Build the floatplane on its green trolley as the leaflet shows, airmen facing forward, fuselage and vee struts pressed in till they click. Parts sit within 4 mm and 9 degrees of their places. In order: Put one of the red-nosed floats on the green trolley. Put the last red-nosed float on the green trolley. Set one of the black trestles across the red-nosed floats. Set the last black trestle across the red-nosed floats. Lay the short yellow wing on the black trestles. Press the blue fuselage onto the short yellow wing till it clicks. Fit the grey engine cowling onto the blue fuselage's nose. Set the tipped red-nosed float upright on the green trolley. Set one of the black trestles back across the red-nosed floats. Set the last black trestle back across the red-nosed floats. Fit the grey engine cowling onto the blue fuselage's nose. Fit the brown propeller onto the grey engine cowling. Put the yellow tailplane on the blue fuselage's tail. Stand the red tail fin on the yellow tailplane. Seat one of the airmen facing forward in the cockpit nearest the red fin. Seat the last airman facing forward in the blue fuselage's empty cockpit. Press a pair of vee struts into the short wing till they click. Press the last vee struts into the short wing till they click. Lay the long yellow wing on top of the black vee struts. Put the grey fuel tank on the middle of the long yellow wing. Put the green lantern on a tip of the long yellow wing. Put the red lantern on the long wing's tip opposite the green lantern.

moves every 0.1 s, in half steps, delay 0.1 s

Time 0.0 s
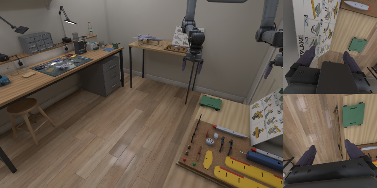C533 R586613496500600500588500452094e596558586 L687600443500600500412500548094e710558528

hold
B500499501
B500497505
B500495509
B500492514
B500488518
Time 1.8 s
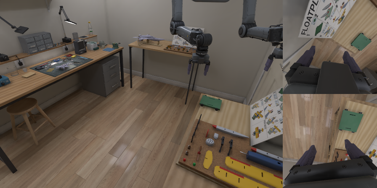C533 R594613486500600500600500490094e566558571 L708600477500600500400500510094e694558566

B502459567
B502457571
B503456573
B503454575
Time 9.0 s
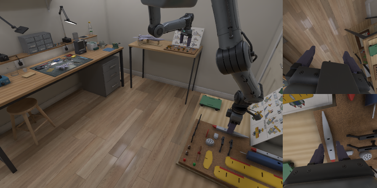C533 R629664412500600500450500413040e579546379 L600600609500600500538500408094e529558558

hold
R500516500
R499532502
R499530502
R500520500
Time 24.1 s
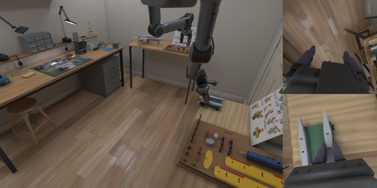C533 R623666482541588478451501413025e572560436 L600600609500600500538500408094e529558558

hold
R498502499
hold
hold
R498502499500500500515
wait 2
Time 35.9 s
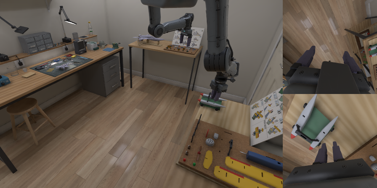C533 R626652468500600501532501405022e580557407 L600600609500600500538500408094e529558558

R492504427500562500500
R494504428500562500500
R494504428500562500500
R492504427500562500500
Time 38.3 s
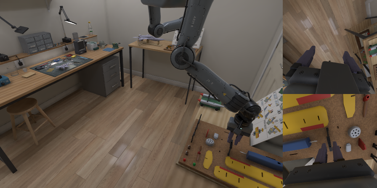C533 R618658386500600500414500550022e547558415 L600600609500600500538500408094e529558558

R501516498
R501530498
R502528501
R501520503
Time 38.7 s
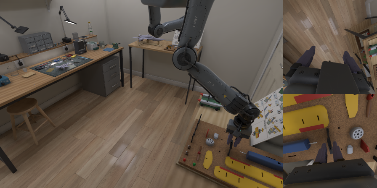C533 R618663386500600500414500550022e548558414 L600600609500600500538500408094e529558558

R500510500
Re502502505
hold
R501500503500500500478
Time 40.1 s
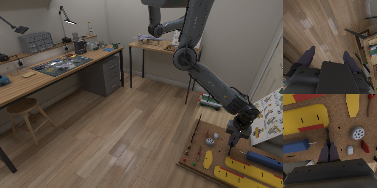C533 R618662386500600500413500549009e549558414 L600600610500600500538500408094e529558558

R507462539500466500500
R510476556502452501500
R512490564502442501500
R515496568500438500500
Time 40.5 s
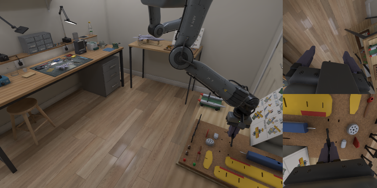C533 R620655396500600500402500521009e544557414 L600600610500600500538500408094e529558558

R514498570500438500500e504496475
R512498569502438501500
R514498570502438501500
R515498568501438498500
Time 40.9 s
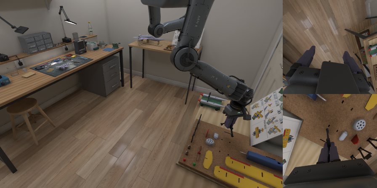C533 R623654411499600500404499474009e545556408 L600599610500600500538500408094e529558558

R514498570501440498500
R512498569502440501500
R513498567502438501500e539504489
R513500567500440500500e542504492
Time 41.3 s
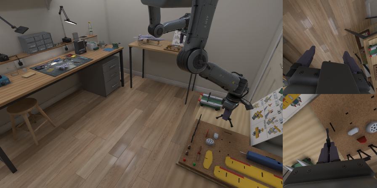C533 R626654427500600500427500432009e552556401 L600600610500600500538500408094e529558558

R512500569500440500500e547504495
R514498570502438501500
R514496570502438501500
R515498568501440498500
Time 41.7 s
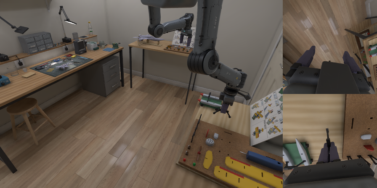C533 R629654442500600500466500406009e562557400 L600600610500600500538500408094e529558558

R513498567501440498500
R512498569502438501500
R514498570502438501500e554502532
R515498568500440500500e552500535
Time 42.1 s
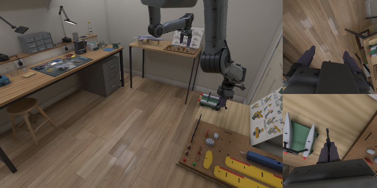C533 R632653457500600501514501401009e576557402 L600600609500600500538500408094e529558558

R512498569500440500500e555498537
R512498569500440500500e556494540
R512498569500438500500e553492545
R512498569502440501500
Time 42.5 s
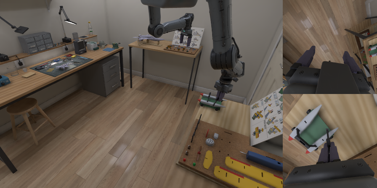C533 R635653472500600500557500418009e588556410 L600599609500600500538500408094e529558558

R513498563502444501500
R511502550500456500500
R506508537500468500500
R503512520500482500500
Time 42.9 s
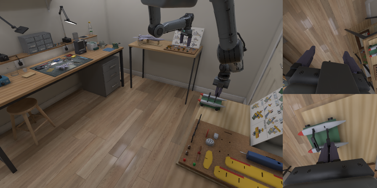C533 R637653485500600500584500446009e598554421 L600599610500600500538500408094e529558558

R503512508500494500500
R499508502
R500502500501500498500
hold
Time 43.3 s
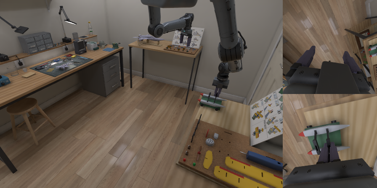C533 R637656487500600500587500451009e601553425 L600600610500600500538500408094e529558558

hold
R500504500
R500508500501500503500
R500510500
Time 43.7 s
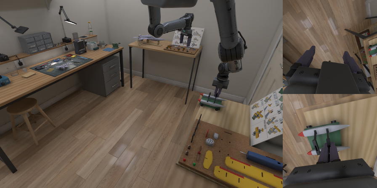C533 R637656487500600501587500451009e601553424 L600600609500600500538500408094e529558558

R500510500
R500510500
R500510500
R500506500
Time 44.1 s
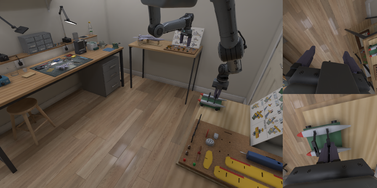C533 R637658487499600501587501451009e601553426 L600600610500600500538500408094e529558558

hold
hold
R500502500500500500513
hold
hold
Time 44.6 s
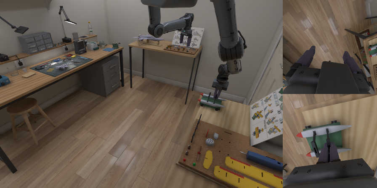C533 R637659487499600501587501451009e602553427 L600600609500600500538500408094e529558558

hold
hold
hold
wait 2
R500484500
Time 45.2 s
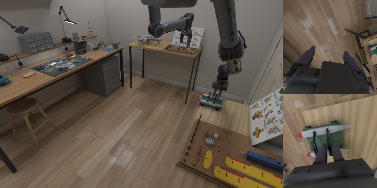C533 R637659487499600501587501451022e601553427 L600600609500600500538500408094e529558558

R500464500
R500444500e487506473
R500430500e483508476
R501436498e486506484
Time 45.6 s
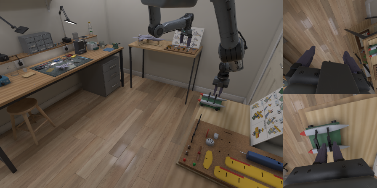C533 R637652487499600501587501451022e600553423 L600600609500600500538500408094e529558558

R503450499
R500468500
R499482502
hold
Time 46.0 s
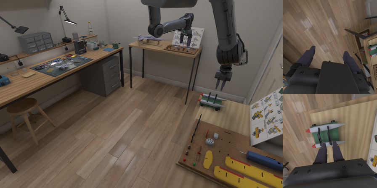C533 R638640487499600501587501451022e597554420 L600600610500600500538500408094e529558558

hold
R500500500
hold
B499499501
B494494511
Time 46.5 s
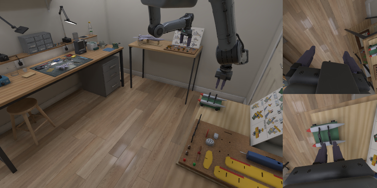C533 R637639487499600501587501451022e597554420 L600599610500600500538500408094e529558558

B485485528
B478477541
B477476543
B483482532
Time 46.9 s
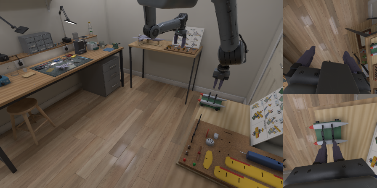C533 R632640487499600501591501459022e599554418 L584600606500600500546500411094e520558550

B492492515
hold
hold
hold
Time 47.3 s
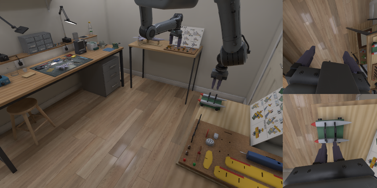C533 R630639487499600501593501463022e600554416 L577599603500600500550500414094e513558542

hold
hold
R501498485500506500540
R503496463500512500540
R503494437500522500540
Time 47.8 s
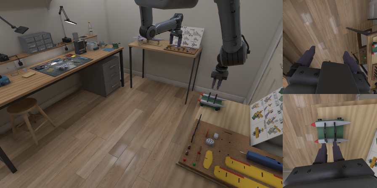C533 R631639485499600501592501460022e598555413 L577599604500600500550500413094e514558543

R503492419500530500540
R504492403500534500540e460504433
R505492397498536499527e458500432
R506494395497536501500e460496433
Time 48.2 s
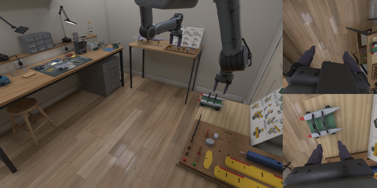C533 R631637469499600501582501443057e593555401 L577600603500600500550500413094e514558543

R508496396500538500500e464492435
R505498397500538500500e464488435
R504498394500538500500e464484439
R506498395500536500500e466480443
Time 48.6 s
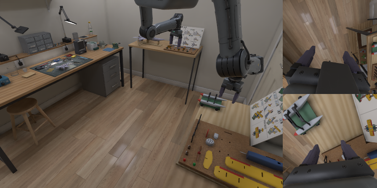C533 R632636445499600501562501422070e584554386 L577600603500600500550500413094e514558543

R505500397498536499500e469478446
R505504397498538499500e469478451
R504506394500538500500e469478455
R506506395500536500500e471478461
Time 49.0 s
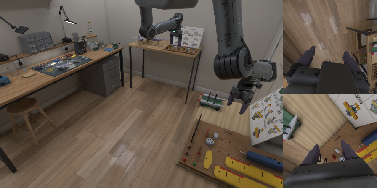C533 R634636422500600501537501407070e576549374 L577600604500600500550500413094e514558543

R506508395500536500500e475478465
R505512397500536500500e477480470
R505514397498538499500
R505516397498538499500
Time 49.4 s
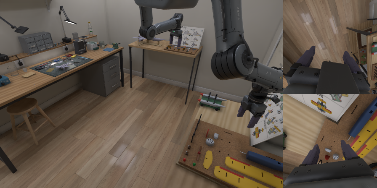C533 R635638399500600501509501400070e570544366 L577600603500600500550500413094e514558543

R505518397500536500500
R505520397499536502500e496492489
R506524400498536499500e502496496
R503534405498534499500e510498498
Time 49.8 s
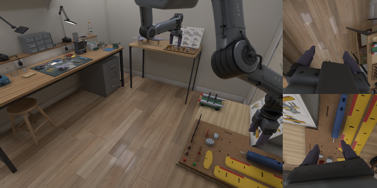C533 R636642375499600501480500402070e568541362 L577600603500600500550500413094e514558543

R504544408498532499500e523502503
R507558420500528500500e538508513
R503570437500524500500
R502568461498514499500
